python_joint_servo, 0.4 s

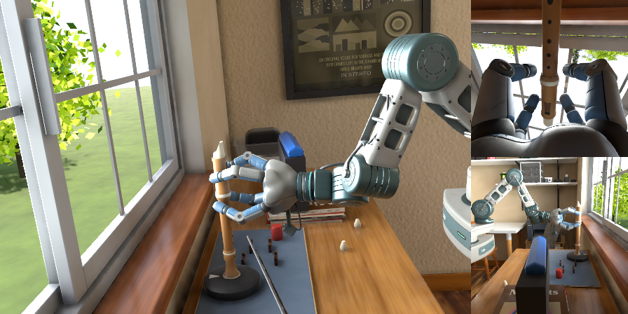R joints -72 57 40 124 60 -59 10, 672 127 245, 98 -19 -1, 14 71 69, 64, tips 0 -42 157, 43 0 157, 0 41 157, -41 0 157. Torso joints 577. Base. Camera 524 1025 536, 13 -96 -24, -99 -11 -9
arm.servo_j([-1.261, 0.989, 0.694, 2.169, 1.048, -1.033, 0.174])
arm.gripper.move(0.064)
arm.move_thumb(0.000, -0.042, 0.157)
arm.move_index(0.043, 0.000, 0.157)
arm.move_middle(0.000, 0.041, 0.157)
arm.move_ring(-0.041, 0.000, 0.157)
torso.move(0.577)
base.move(0.000, 0.000, 0.000)

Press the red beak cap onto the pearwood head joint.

arm.servo_j([-1.339, 1.070, 0.697, 2.172, 1.056, -1.039, 0.184])
arm.gripper.move(0.059)
arm.move_thumb(0.000, -0.038, 0.157)
arm.move_index(0.037, 0.000, 0.157)
arm.move_middle(0.000, 0.037, 0.157)
arm.move_ring(-0.038, 0.000, 0.157)
torso.move(0.578)
